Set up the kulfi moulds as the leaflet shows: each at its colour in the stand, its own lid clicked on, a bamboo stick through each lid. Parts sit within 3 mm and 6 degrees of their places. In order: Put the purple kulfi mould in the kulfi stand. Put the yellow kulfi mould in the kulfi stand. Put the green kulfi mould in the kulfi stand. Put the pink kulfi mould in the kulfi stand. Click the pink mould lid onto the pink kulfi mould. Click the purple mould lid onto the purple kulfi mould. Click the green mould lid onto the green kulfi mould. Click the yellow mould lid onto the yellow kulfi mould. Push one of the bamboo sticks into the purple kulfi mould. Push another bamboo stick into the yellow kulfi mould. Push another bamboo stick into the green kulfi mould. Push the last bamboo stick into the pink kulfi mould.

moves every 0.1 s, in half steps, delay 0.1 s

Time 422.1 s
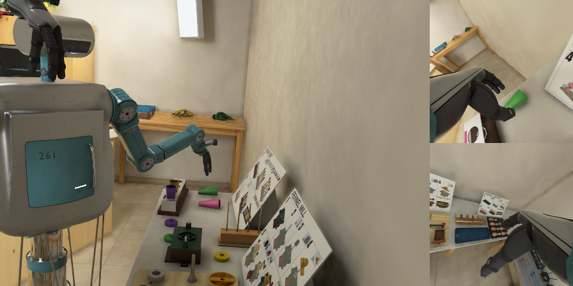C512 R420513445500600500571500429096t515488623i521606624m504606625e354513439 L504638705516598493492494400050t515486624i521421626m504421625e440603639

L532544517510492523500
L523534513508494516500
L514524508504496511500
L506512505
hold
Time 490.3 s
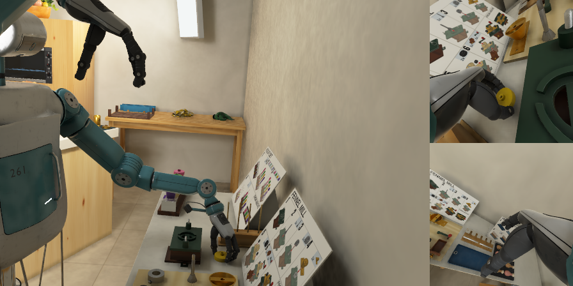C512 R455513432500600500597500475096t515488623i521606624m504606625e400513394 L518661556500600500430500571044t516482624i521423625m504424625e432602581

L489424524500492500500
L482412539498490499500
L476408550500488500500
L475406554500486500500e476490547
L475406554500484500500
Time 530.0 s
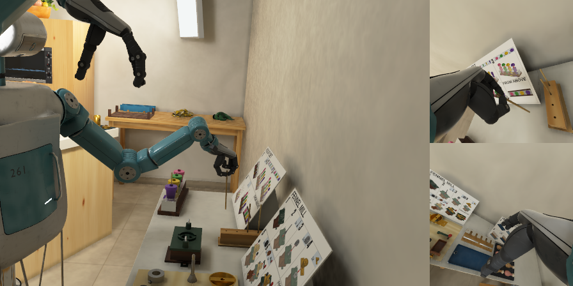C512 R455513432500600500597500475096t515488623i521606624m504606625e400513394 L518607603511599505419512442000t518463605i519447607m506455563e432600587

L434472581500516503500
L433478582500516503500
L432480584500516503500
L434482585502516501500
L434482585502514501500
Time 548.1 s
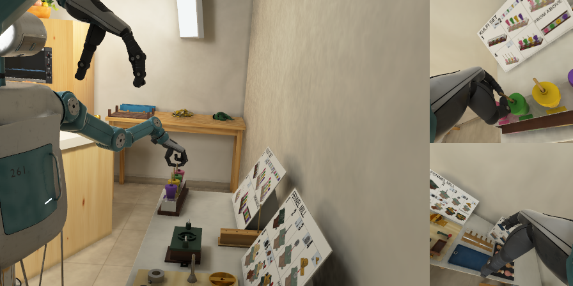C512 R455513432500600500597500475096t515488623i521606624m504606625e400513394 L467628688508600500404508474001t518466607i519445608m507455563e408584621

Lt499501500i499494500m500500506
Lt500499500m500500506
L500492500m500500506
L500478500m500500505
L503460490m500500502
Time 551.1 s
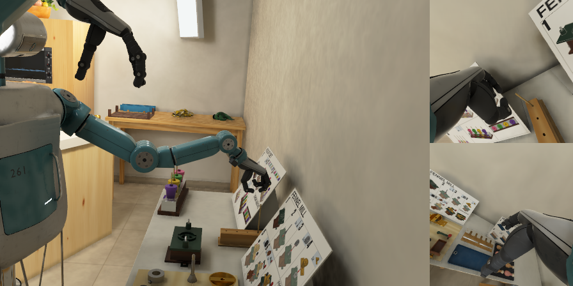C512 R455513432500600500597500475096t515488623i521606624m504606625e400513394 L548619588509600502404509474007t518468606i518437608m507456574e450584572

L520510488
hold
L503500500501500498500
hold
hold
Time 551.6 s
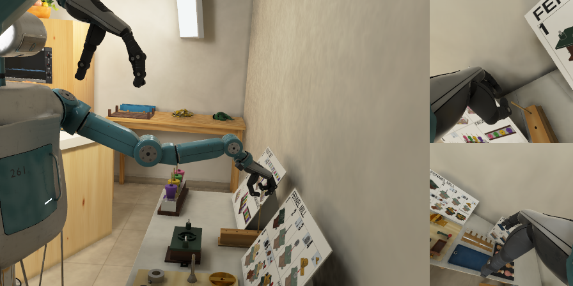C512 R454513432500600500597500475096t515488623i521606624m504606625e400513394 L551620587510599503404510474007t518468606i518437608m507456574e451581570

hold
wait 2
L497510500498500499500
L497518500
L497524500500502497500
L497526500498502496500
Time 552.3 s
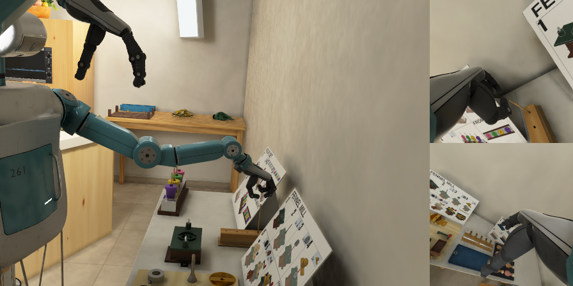C512 R455513432500600500597500475096t515488623i521606624m504606625e400513394 L550623587511599502404511474007t518468606i518437608m507456574e450583571

L497530500
L500528500
L500530500
L500528500
L500524500
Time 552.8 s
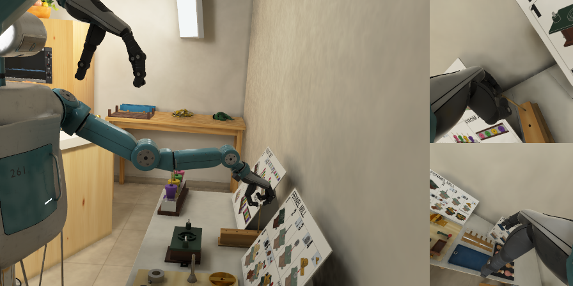C512 R455513432500600500597500475096t515488623i521606624m504606625e400513394 L550630587512599501404512475007t518468606i518437608m507456574e449585571

L500518500
hold
L500502500
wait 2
Lt500495500i501505500
hold
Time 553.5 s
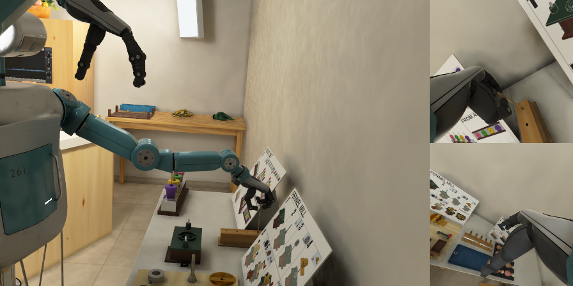C512 R455513432500600500597500475096t515488623i521606624m504606625e400513394 L550633587512599501404512475006t518468606i518438608m507456574e449585571

Li501505500
Li501505500
Li500505500
Li500505500
Lt500498500i500504499
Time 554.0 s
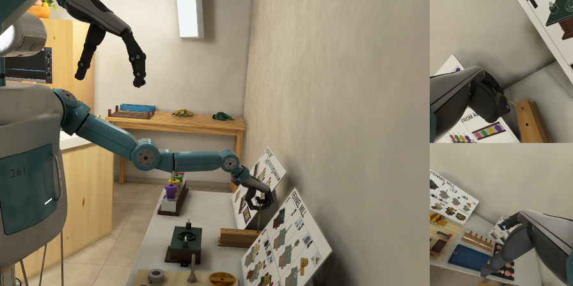C512 R455513432500600500597500475096t515488623i521606624m504606625e400513394 L550633587512599501404512475000t518464606i519446608m507456574e449585571

Lt500500499i500502499m500500499
Lt500498498i501503498m500500497
Lt500496497i501504497
Lm500500497
Lt501495498i501505498m500500497
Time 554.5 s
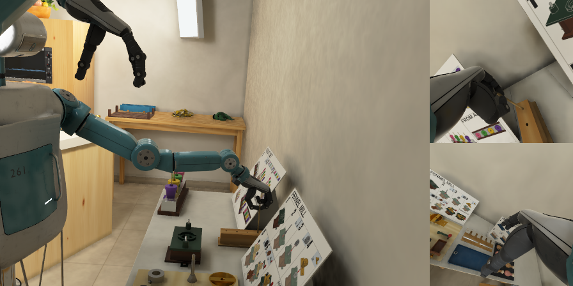C512 R455513432500600500597500475096t515488623i521606624m504606625e400513394 L550633587512599501404512475000t518463605i519447607m507456571e449585571

Lm500500497
Lm500500497
Lm500500497
L500498500m500500497
L500488500
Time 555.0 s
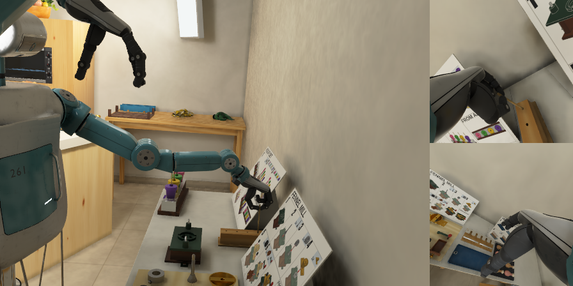C512 R455513432500600500597500475096t515488623i521606624m504606625e400513394 L550633587512599501404512475000t518463606i520448608m507456567e449585571

L500474500m500500497
L499456502
L498442503
L491432511500498500500m500499498
L484424520
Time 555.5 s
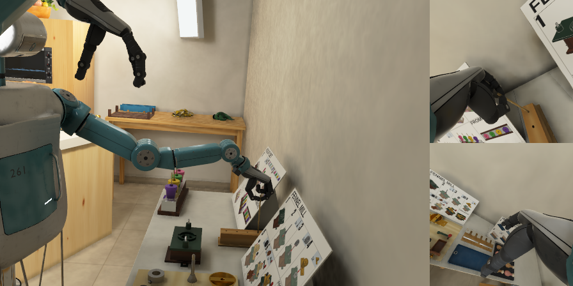C512 R455513432500600500597500475096t515488623i521606624m504606625e400513394 L549621588512599502404512474000t518463606i520448608m507456564e449585571

L474420536
L465418549500498500500
L461416556
L461416556499496502500
L459420559499496502500
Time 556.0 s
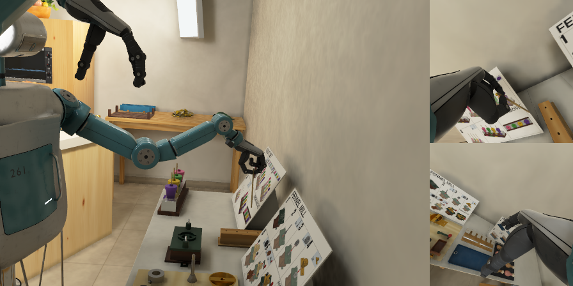C512 R454513432500600500597500475096t515488623i521606624m504606625e400513394 L542601599513599502405513473000t518463606i520448608m507455563e448585577

L456426562499494502500
L451436569502492501500
L447448575500490500500
L442466581499488502500
L441478586499486502500
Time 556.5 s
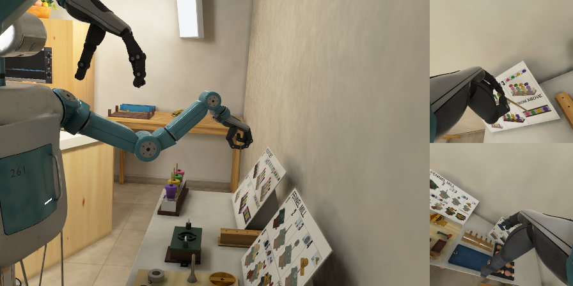C512 R454513432500600500597500475096t515488623i521606624m504606625e400513394 L527584619512599502407512465000t518463606i520448608m507455563e445581589

L439488587500484503500e477502536
L438494589502484501500e476504534
L437498588502482501500
L438496589500482500500
L439496587499482502500
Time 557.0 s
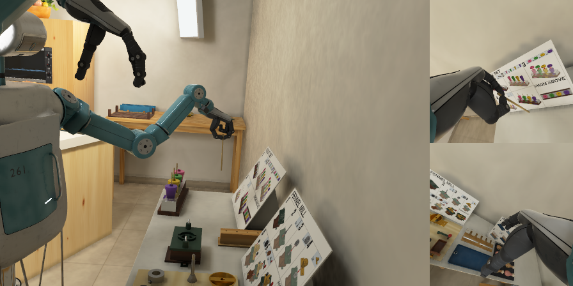C512 R454513432500600500597500475096t515488623i521606624m504606625e400513393 L511582642511599504413512451000t518463606i520448608m507455563e438582599

L439496587500484503500
L437498588502484501500
L437498588502482501500
L438498589500482500500
L439498587500482500500
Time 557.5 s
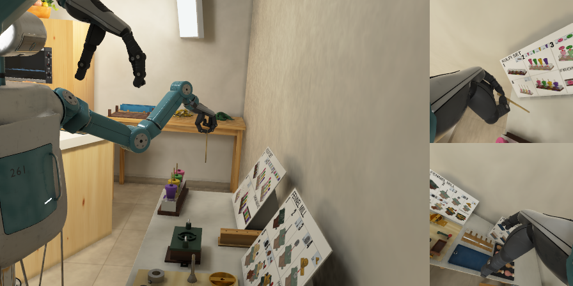C512 R454513432500600500597500475096t515488623i521606624m504606625e400513393 L496581663510599505421511440000t518463606i520448608m507455563e433580607

L438506586502482501500
L439514584502480501500
L441524586502478501500
L442532584502476501500
L444542581502474501500
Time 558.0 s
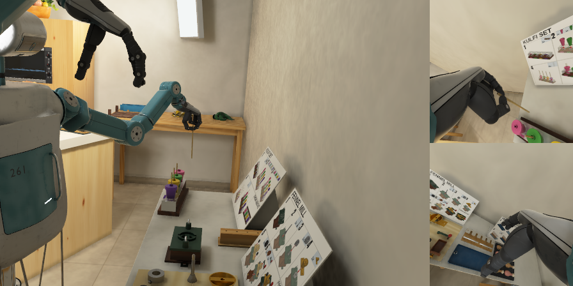C512 R454513432500600500597500475096t515488623i521606624m504606625e400513393 L479586688508599507435511425000t518463606i520448608m507455563e424576616

L447548575502474501500
L455544564502478501500
L466536550502482501500
L476524534502488501500
L483518522502492501500
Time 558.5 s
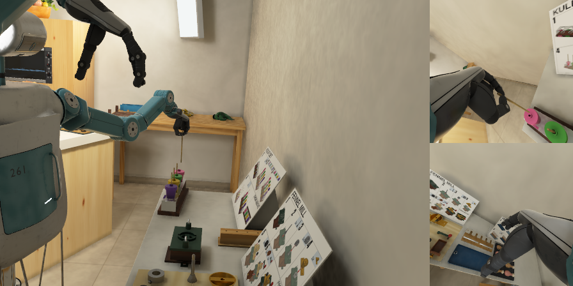C512 R454513432500600500597500475096t515488623i521606624m504606625e400513393 L468596704506599508449510415000t518463606i520448608m507455563e420574620

L491508511
hold
L500500500
hold
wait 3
L502512501
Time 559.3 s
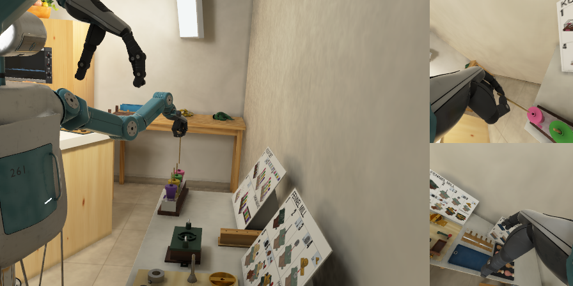C512 R454513432500600500597500475096t515488623i521606624m504606625e400513394 L467597705505599509450511414000t518463606i520448608m507455562e419574620

L502522501
L502528501
L500526500
L500524500
L500522500
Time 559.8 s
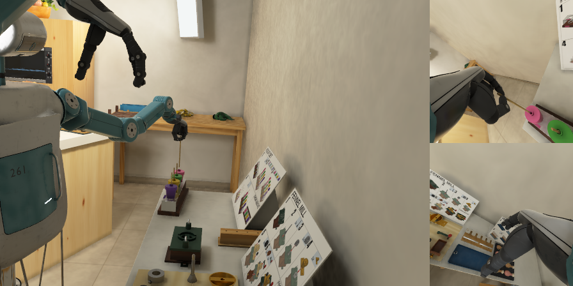C512 R455513432500600500597500475096t515488623i521606624m504606625e400513394 L467602705505599509450510414000t518463606i520448608m507455563e419575620

L500530500
L502542501
L502554501
L502562501
L500566500
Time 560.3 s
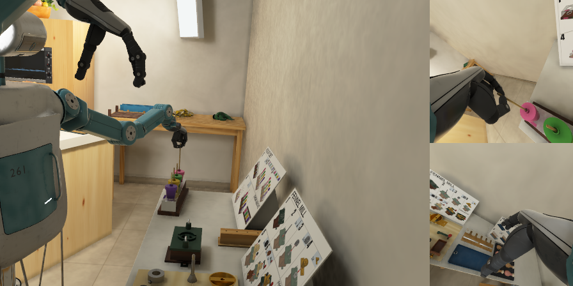C512 R455513432500600500597500475096t515488623i521606624m504606625e400513394 L467612705505599509450510414000t518463606i520448608m507455563e418578619

L500566500
L503558500
L503544500
L500524500
hold
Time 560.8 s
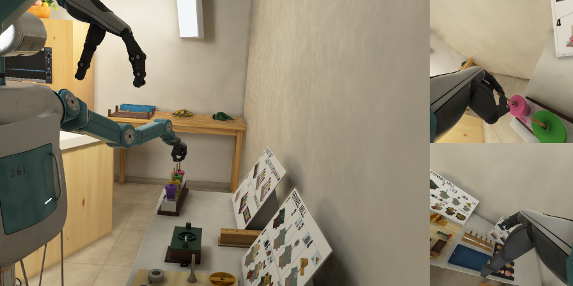C512 R455513432500600500597500475096t515488623i521606624m504606625e400513394 L468627705505599509450510414000t518463606i520448608m507455562e418581618

hold
hold
Lt501498499i500503498
Lt499500500i500501500
Lt500501500i500499500
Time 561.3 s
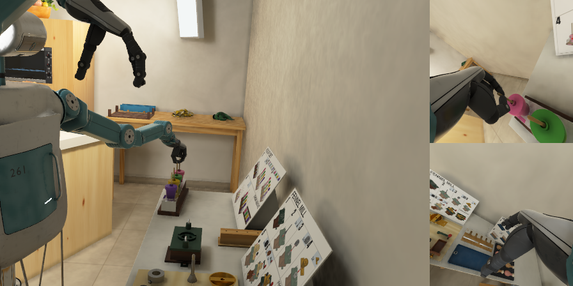C512 R455513432500600500597500475096t515488623i521606624m504606625e400513394 L468628705505599509450510414000t518464606i519448608m507455563e417581618

Lt500502500i500498500
Lt500502500i500497500
Lt500503501i500497500
Lt500508502i499489500m500501504
Lt499512500i498485499m500501506
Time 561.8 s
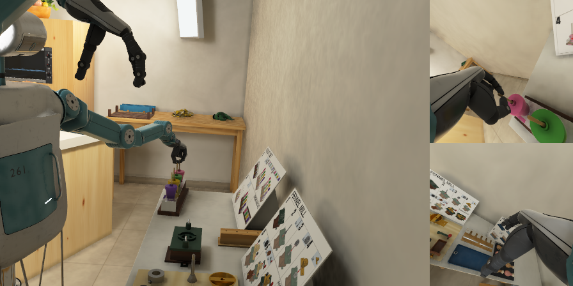C512 R455513432500600500597500475096t515488623i521606624m504606625e400513394 L468628705505599509450510414004t518468607i519443608m507455563e417581618

Lt497514500i497483499m500499507
Lt499510500m500500506
Lt500504500m499500506
Lt500501499
L500494500t500500499
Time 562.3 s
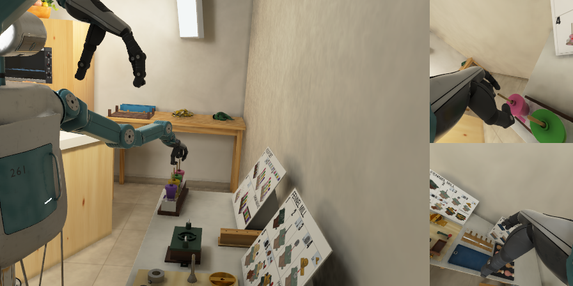C512 R455513432500600500597500475096t515488623i521606624m504606625e400513394 L468628705505599509450510414025t517481607i516426607m506456573e417581618

L500484500
L497472500
L494456501
L484446500
L469442501
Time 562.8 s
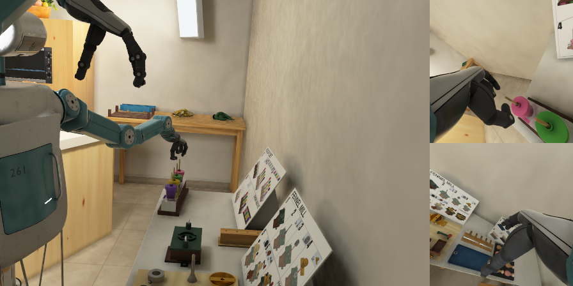C512 R455513432500600500597500475096t515488623i521606624m504606625e400513394 L467621705506599509450511414025t516481606i516426607m506456574e417581618

L454444500
L447444499
L449448501
L454456500
L464466500
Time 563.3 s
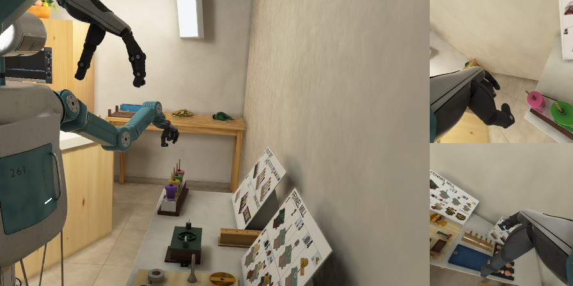C512 R454513432500600500597500475096t515488623i521606624m504606625e400513394 L455607706506599509450511414025t516481606i516426607m506456574e414584618

L476474499
L486484499
L494494501
hold
hold
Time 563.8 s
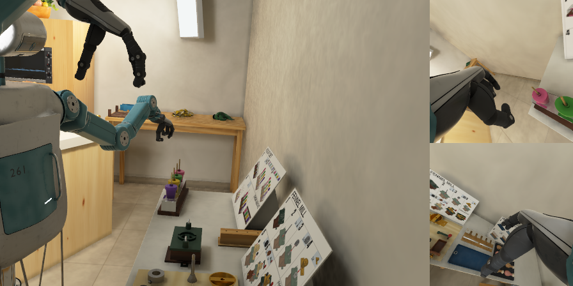C512 R454513432500600500597500475096t515488623i521606624m504606625e400513394 L450602705506599509450511414025t516481606i516426607m506456574e412584619

hold
hold
hold
hold
hold
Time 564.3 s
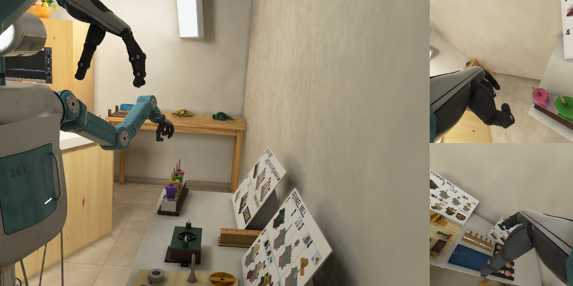C512 R455513432500600500597500475096t515488623i521606624m504606625e400513394 L450602706505599509450511414025t516481606i516426607m506456574e412584619

hold
hold
hold
hold
hold
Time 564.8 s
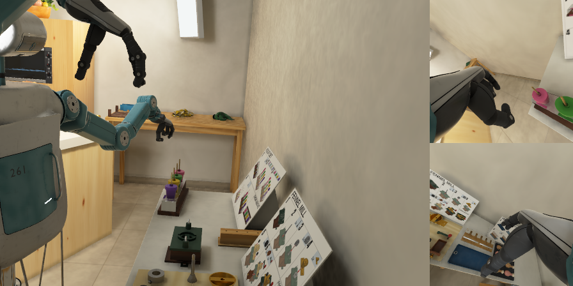C512 R455513432500600500597500475096t515488623i521606624m504606625e400513394 L450602706505599509450511414025t516481606i516426607m506456574e412584619

done
